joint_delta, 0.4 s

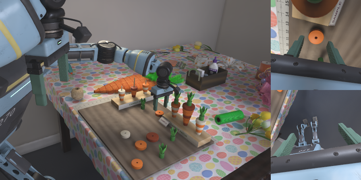R joints 158 43 -81 104 -51 115 -108, 378 -209 455, 0 0 -100, 0 -100 0, 110. L joints 116 41 -98 54 94 -80 -35, 641 407 65, 0 -1 -100, -75 -66 0, 59. Torso joints 376. Base. Camera 610 -663 704, -9 88 -46, 99 12 5

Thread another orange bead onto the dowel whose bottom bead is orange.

L473492505484494522493500 B500500500
